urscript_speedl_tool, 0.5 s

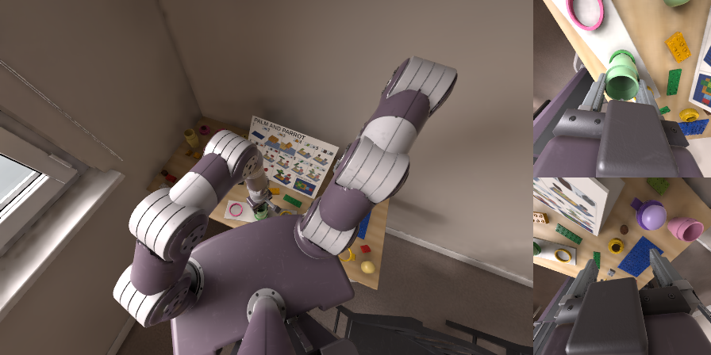R 335 693 408, 0 100 0, 95 0 32, 94. L -29 814 281, 0 100 -2, 80 1 60, 54. Base. Camera 936, 0 89 46, 100 0 0

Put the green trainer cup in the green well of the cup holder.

speedl(in_tool([0.000, 0.000, 0.000, 0.00, 0.00, 0.00]), a=5) # right
rq_move(0) # right
speedl(in_tool([0.001, -0.001, 0.015, 0.01, 0.00, 0.00]), a=5) # left
rq_move(70) # left
set_base([0.000, 0.000, 0.000])
